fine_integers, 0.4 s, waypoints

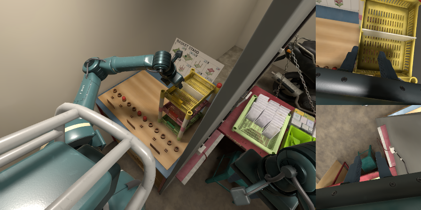R 359 -162 471, -1 0 -100, 0 100 0, 32. L 533 272 366, 51 2 -86, 6 -100 2, 44. Base. Camera 140 -69 897, 37 44 -82, 81 -59 5
35920,-16173,47087,0,-31363,-17,3165,53337,27209,36568,-30257,-1045,-8345,4437,0,0,0

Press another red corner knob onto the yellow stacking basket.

35903,-16177,47114,5,-31372,-7,3166,43600,33973,34701,-30035,-1882,-8145,4437,11,-4,-2
